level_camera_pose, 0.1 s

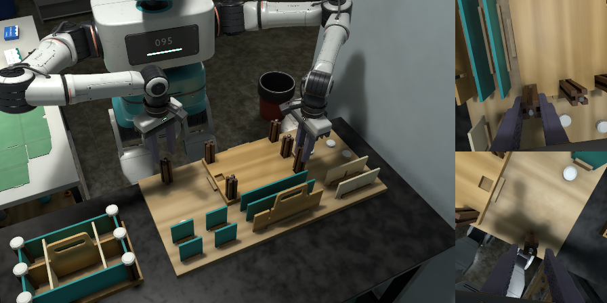R -164 842 793, 0 100 0, -72 0 -69, 44. L 245 865 827, 0 100 0, -44 0 90, 25. Base. Camera 986, 2 72 69, 100 -2 0
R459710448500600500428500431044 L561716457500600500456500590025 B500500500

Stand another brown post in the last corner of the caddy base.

L561717457500600500457500590000
